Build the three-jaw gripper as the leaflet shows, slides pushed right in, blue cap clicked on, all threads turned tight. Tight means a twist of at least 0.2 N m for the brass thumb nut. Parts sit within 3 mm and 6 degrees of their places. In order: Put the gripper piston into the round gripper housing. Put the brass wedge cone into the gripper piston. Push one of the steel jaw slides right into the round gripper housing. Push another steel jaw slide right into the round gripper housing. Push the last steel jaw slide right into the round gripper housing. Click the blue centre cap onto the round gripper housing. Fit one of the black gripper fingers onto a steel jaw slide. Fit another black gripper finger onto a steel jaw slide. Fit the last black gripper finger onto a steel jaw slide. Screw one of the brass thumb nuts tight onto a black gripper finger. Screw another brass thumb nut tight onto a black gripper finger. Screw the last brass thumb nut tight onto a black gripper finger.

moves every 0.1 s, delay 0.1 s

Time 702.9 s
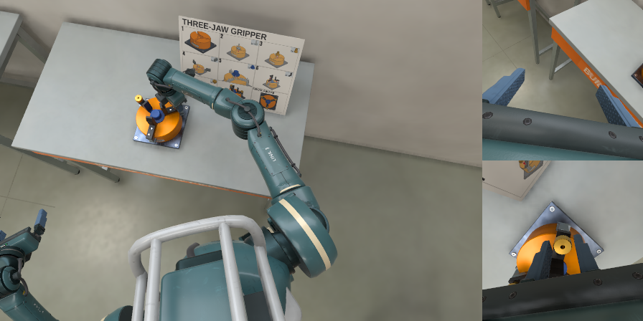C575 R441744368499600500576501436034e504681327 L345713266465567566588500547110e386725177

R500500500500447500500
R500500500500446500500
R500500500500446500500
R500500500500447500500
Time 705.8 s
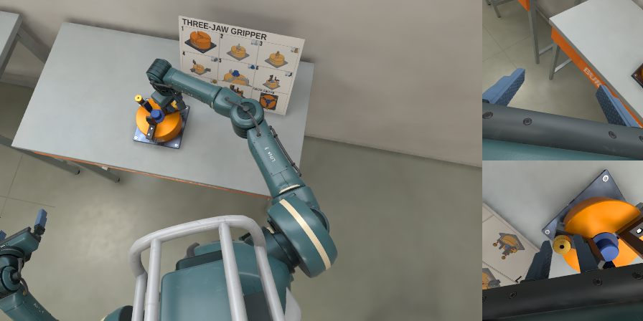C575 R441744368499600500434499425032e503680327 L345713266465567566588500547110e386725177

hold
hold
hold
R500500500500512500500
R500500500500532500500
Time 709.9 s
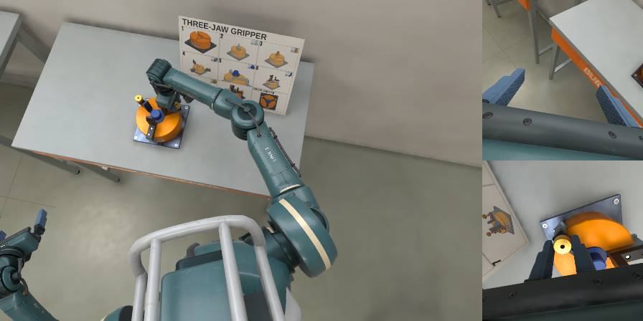C575 R441744368499600500469500405032e503681326 L345713266465567566588500547110e386725177

hold
R500500500500488500500
R500500500500467500500
R500500500500452500500
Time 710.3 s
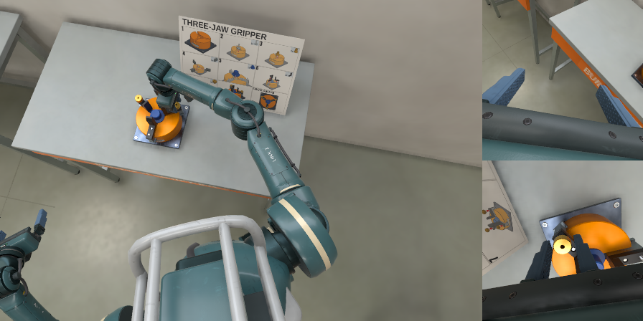C575 R441744368499600500481500402034e503681326 L345713266465567566588500547110e386725177

R500500500500447500500
R500500500501446500500
R500500500501447500500
R500500500500446500500
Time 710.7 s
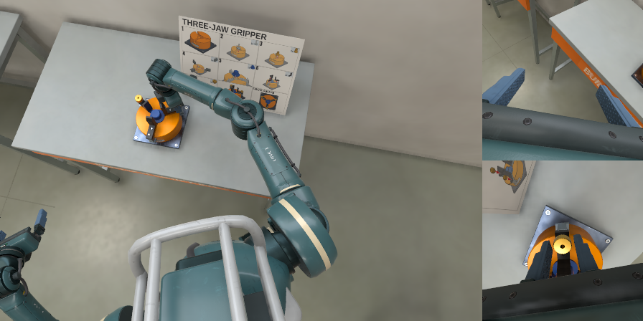C575 R441744368499600501555501416034e503681326 L345713266465567566588500547110e386725177

R500500500500447500500
R500500500500446500500
R500500500500447500500
R500500500500446500500
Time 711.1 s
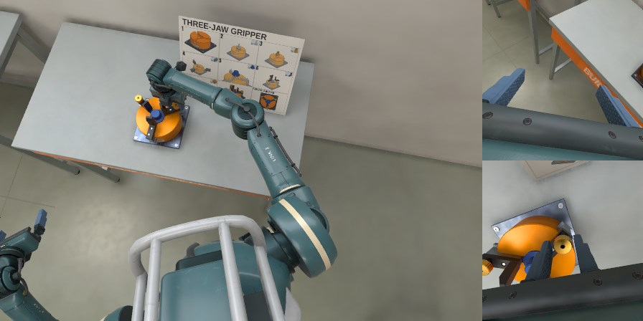C575 R441744368499600500598501479034e504681327 L345713266465567566588500547110e386725177

R500500500500446500500
R500500500500446500500
R500500500500446500500
R500500500500446500500
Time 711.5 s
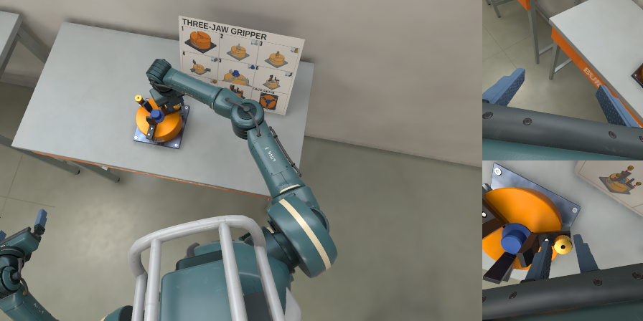C575 R441744368499600500584500554034e503680327 L345713266465567566588500547110e386725177

R500500500500447500500
R500500501500447500500
R500500500500446500500
R500500500500446500500
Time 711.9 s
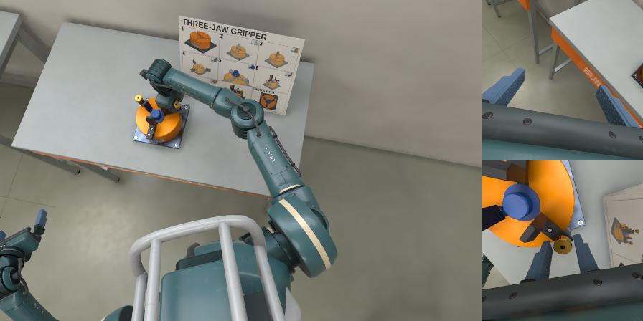C575 R441744368499600500522500598034e503680326 L345713266465567566588500547110e386725177

R500500500500447500500
R500500500500447500500
R500500500500446500500
R500500500500446500500
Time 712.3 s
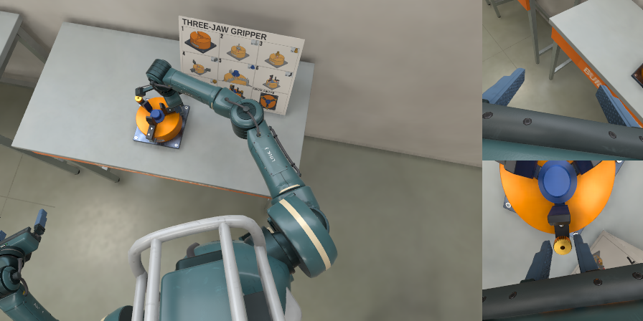C575 R441744368499600500447499585034e503680327 L345713266465567566588500547110e386725177

R500500500500447500500
R500500500500446500500
R500500500500447500500
R500500500500447500500
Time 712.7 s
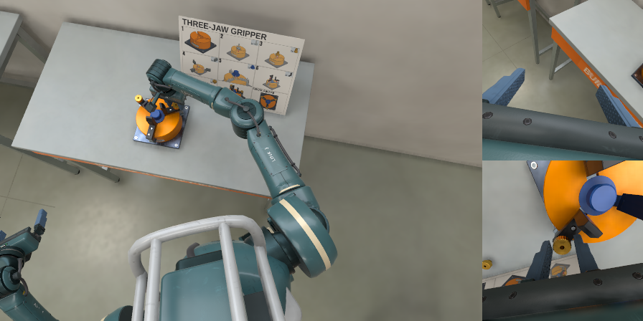C575 R441744368499600500403499522034e503680327 L345713266465567566588500547110e386725177

R500500500500446500500
R500500500500446500500
R500500500500446500500
R500500500500459500500
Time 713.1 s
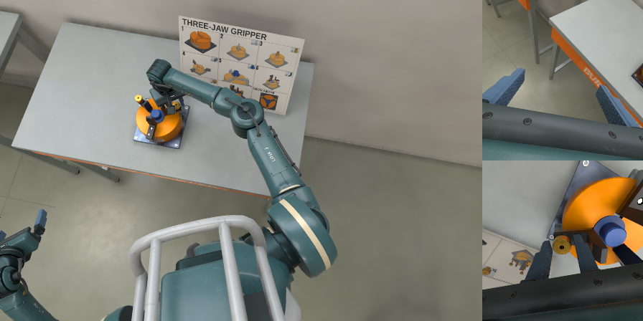C575 R441744368499600500415499447034e503680327 L345713266465567566588500547110e386725177

R500500500500479500500
hold
hold
hold
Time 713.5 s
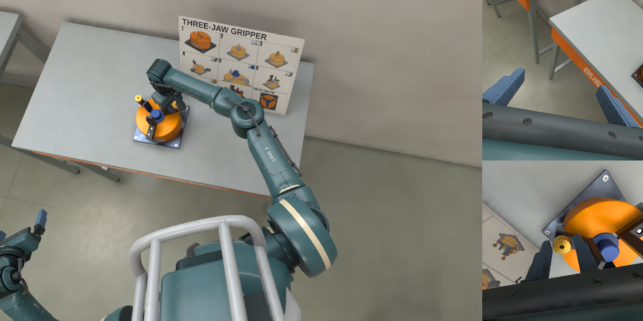C575 R441744368499600500433499426034e503680327 L345713266465567566588500547110e386725177

R500500500500500500466
hold
hold
hold
R499500500500512500500
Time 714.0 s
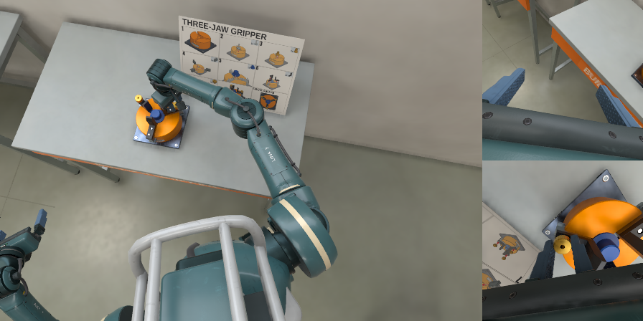C575 R441744368499600500433500426025e503680327 L345713266465567566588500547110e386725177

R499500500500533500500
R499500500500548500500
R500500500500553500500
R500500500500554500500
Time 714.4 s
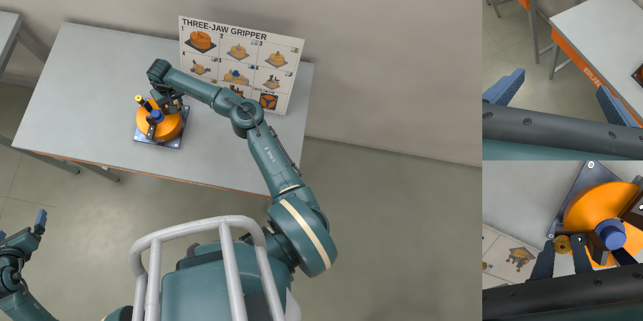C575 R441744368499600500409499458025e503680327 L345713266465567566588500547110e386725177

R499500500500553500500
R499500500500553500500
R499500499500554500500
R499500499500554500500
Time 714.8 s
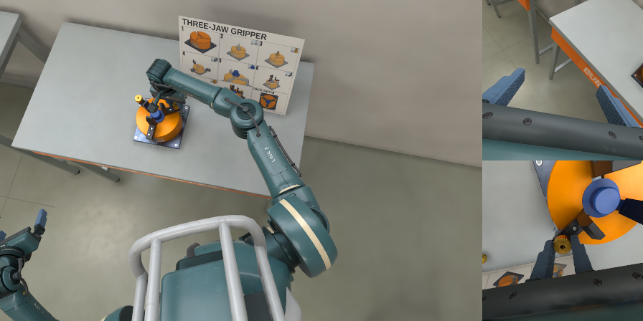C575 R441744368500600500406499533025e503680326 L345713266465567566588500547110e386725177

R499500499500554500500
R499500500500554500500
R499500500500554501500
R499500499500554501500
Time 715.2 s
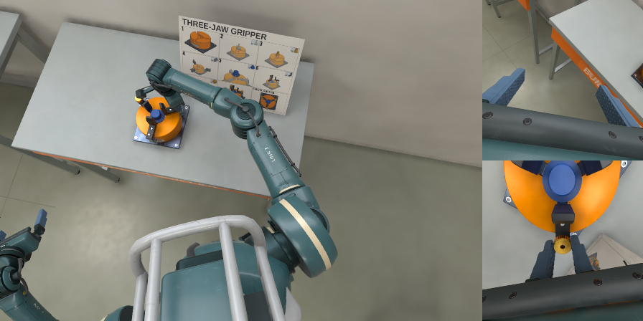C575 R441744368500600500457500590025e503680326 L345713266465567566588500547110e386725177

R499500499500553501500
R499500500500554500500
R499500500500554500500
R499500500500554500500
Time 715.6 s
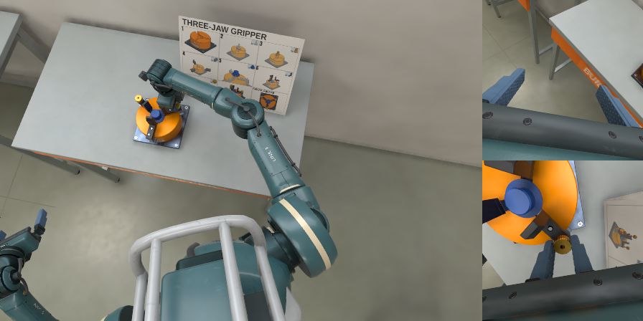C575 R441744368499600500533500595025e503680326 L345713266465567566588500547110e386725177

R499500500500553500500
R499500500500554500500
R499500500500554500500
R499500500500554500500
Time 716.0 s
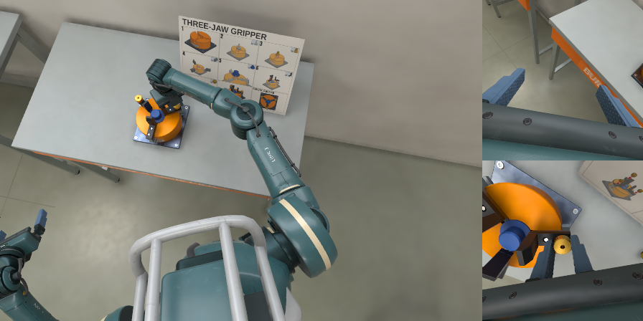C575 R441744368500600500590500544025e503681326 L345713266465567566588500547110e386725177

R499500500500553500500
R499500500500554500500
R499500500501554500500
R500500500501553500500
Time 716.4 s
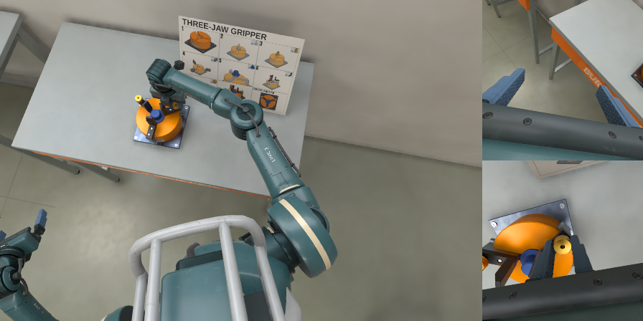C575 R441744368500600500595500468025e503681326 L345713266465567566588500547110e386725177

R500500500500554501500
R499500500500554501500
R499500500500554500500
R499500500500554500500
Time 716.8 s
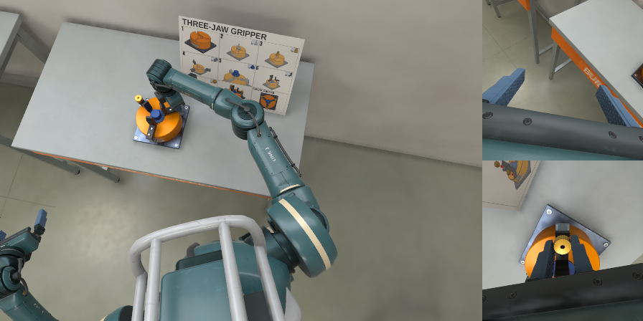C575 R441744368499600500545501410025e503681326 L345713266465567566588500547110e386725177

R500500500500554500500
R500500500500542500500
R500500500500521500500
hold
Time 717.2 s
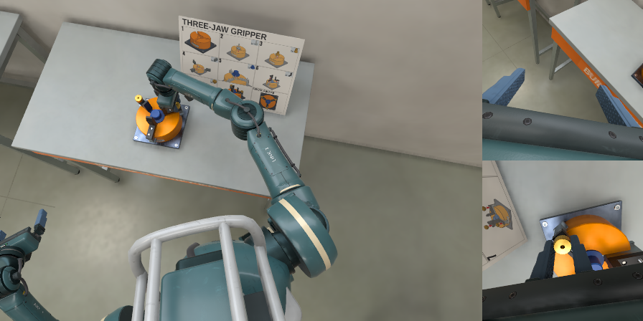C575 R441744368499600500474500403025e503681326 L345713266465567566588500547110e386725177

hold
R499500500500500500510
R500500500500500500509
R500500500
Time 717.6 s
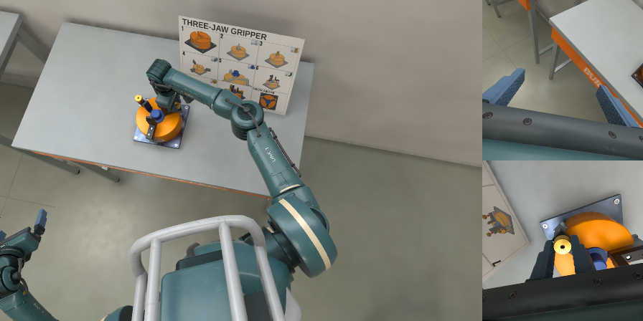C575 R441744368499600500469500405028e503681326 L345713266465567566588500547110e386725177

hold
R500500500500496500500
R500500500500478500500
R500500500500459500500
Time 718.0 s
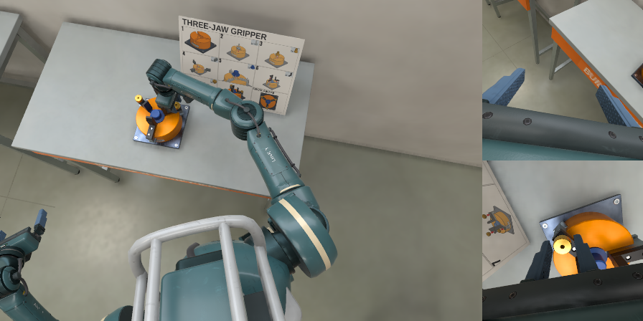C575 R441744368499600500471500404034e503681326 L345713266465567566588500547110e386725177

R500500500500449500500
R500500500500447500500
R500500500500446500500
R500500500500446500500
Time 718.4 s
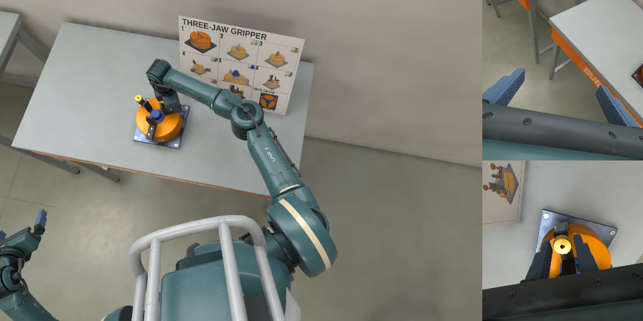C575 R441744368499600500537500407034e503681326 L345713266465567566588500547110e386725177

R500500500500446500500
R500500500500446500500
R500500500500446500500
R500500500500446500500
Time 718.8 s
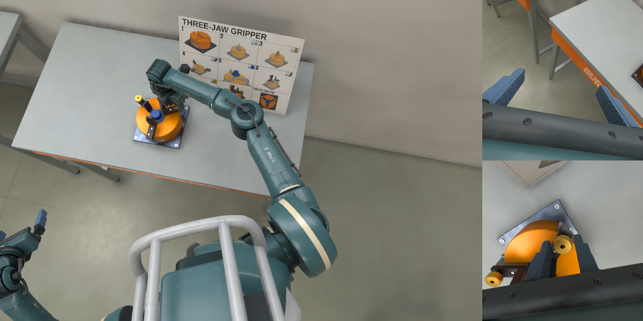C575 R441744368500600500592500460034e503681326 L345713266465567566588500547110e386725177

R500500500500447500500
R500500500500446500500
R500500500500446500500
R500500500500446500500
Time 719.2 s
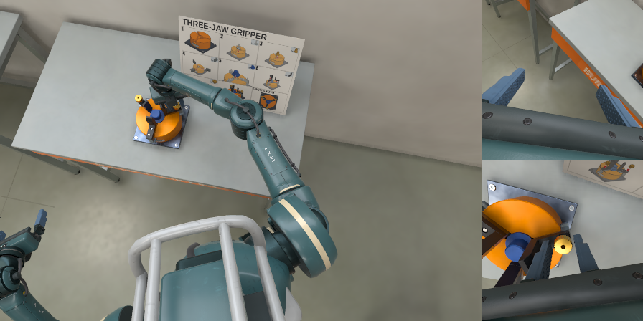C575 R441744368500600500593500536034e503681326 L345713266465567566588500547110e386725177

R500500500500447500500
R500500500500447500500
R500500500500446500500
R500500500500446500500
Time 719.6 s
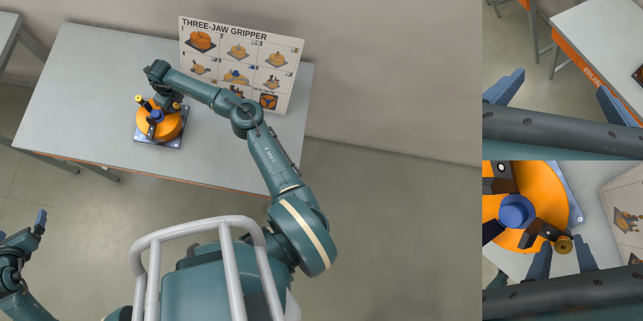C575 R441744368500600501541500591034e503680326 L345713266465567566588500547110e386725177

R500500500500446500500
R500500501500447500500
R500500501500447500500
R500500500500446500500
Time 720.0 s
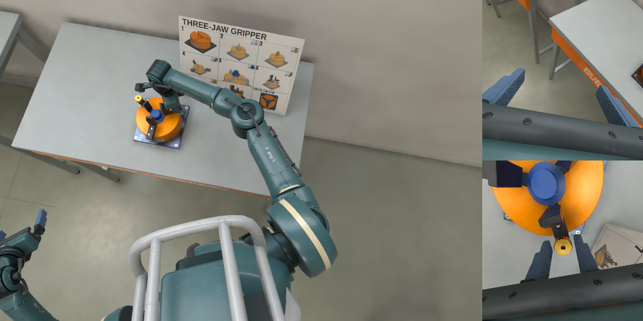C575 R441744368499600501465499594034e503680327 L345713266465567566588500547110e386725177

R500500499500446500500
R500500500500446500500
R500500500500446500500
R500500500500446499500
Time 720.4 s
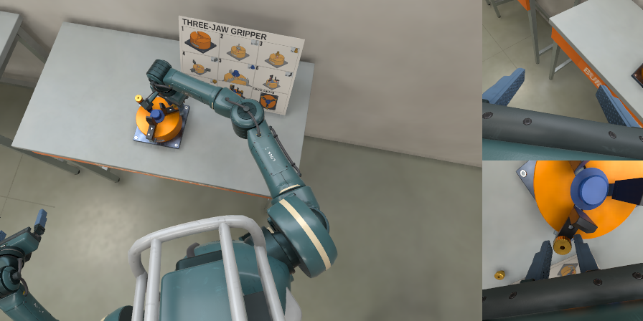C575 R441744368499600501409499541034e504680327 L345713266465567566588500547110e386725177

R500500500500447499500
R500500500500447500500
R500500500500446500500
R500500500500449500500
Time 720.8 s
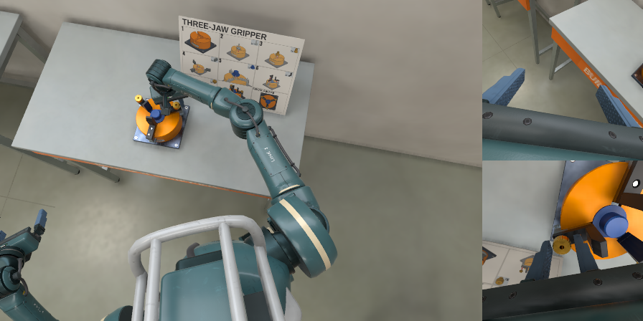C575 R441744368499600501406500466034e503680326 L345713266465567566588500547110e386725177

R500500500500468500500
R500500500500488500500
hold
hold
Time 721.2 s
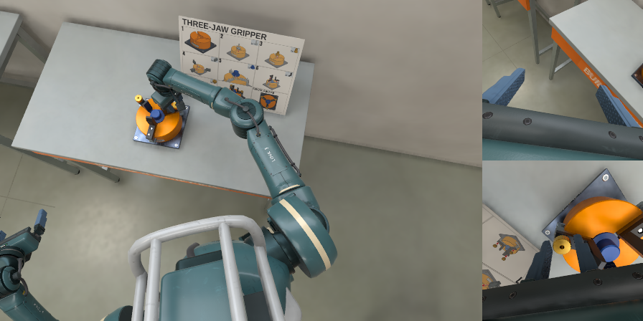C575 R441744368499600500433500426034e503680327 L345713266465567566588500547110e386725177

R500500500500500500466
hold
hold
hold
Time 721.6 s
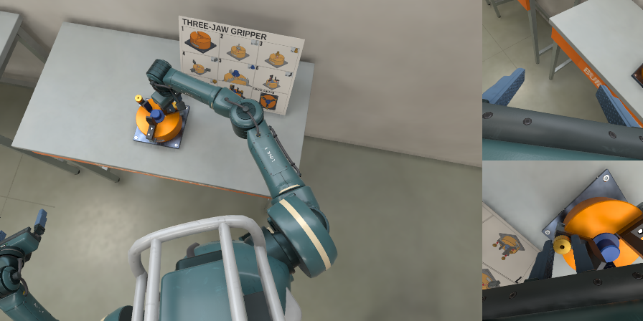C575 R441744368499600501433500425026e503680327 L345713266465567566588500547110e386725177

R499500500500504500500
R500500500500522500500
R500500500500542500500
R500500500500552500500
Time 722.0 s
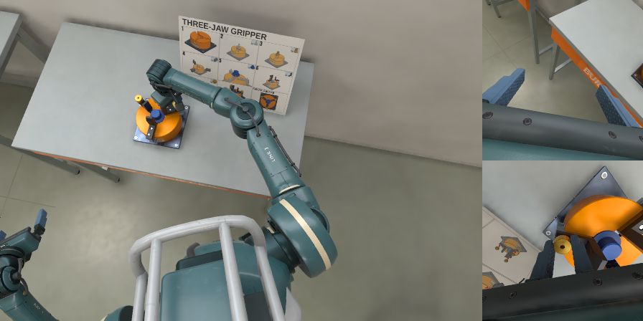C575 R441744368499600501424500434025e503680327 L345713266465567566588500547110e386725177

R499500500500554500500
R499500500500554500500
R499500500500554500500
R499500499500554500500
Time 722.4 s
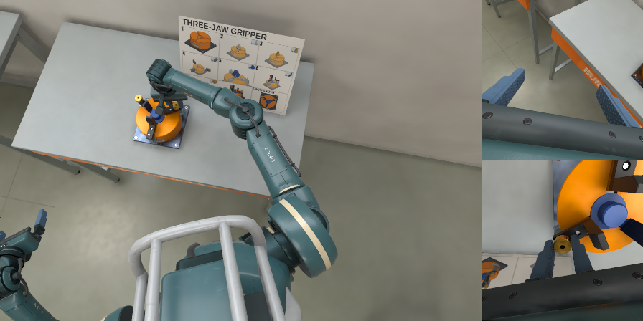C575 R441744368500600500400500505025e503680326 L345713266465567566588500547110e386725177

R499500499500554501500
R499500499500554501500
R499500500500554500500
R499500500500554500500
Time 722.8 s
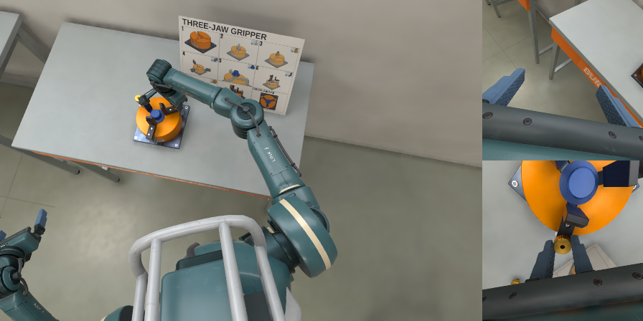C575 R441744368500600500433499574025e503680326 L345713266465567566588500547110e386725177

R499500500500554500500
R499500500500553501500
R499500500500554501500
R499500500500554500500
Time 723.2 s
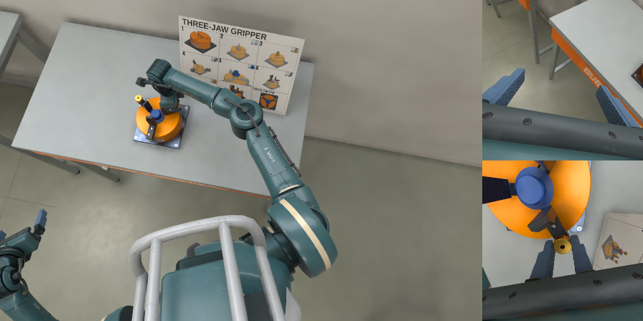C575 R441744368500600500505500600025e503680326 L345713266465567566588500547110e386725177

R499500500500554500500
R499500500500554500500
R499500500500554500500
R499500500500554500500
